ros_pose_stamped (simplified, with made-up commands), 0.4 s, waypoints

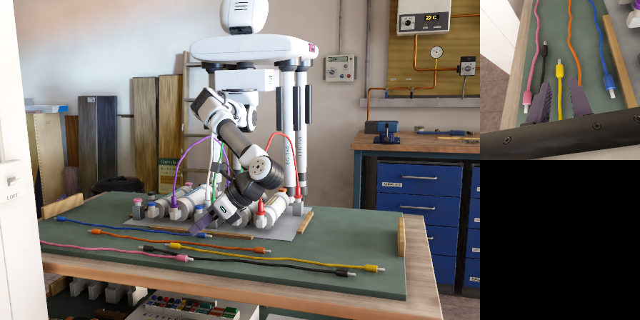R 855 91 73, 9 -77 -63, -99 -12 0, 26. Base. Camera 1785 527 429, -93 -32 -18, -32 95 -2
pose: {position: {x: 0.8548, y: 0.0909, z: 0.0727}, orientation: {x: 0.675, y: -0.599, z: 0.321, w: 0.286}}
gripper: {position: 0.0263}
base: {forward: 0.0000, left: 0.0000, turn_left: 0.000}

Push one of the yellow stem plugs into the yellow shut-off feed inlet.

pose: {position: {x: 0.8620, y: 0.0418, z: 0.0313}, orientation: {x: 0.674, y: -0.581, z: 0.347, w: 0.295}}
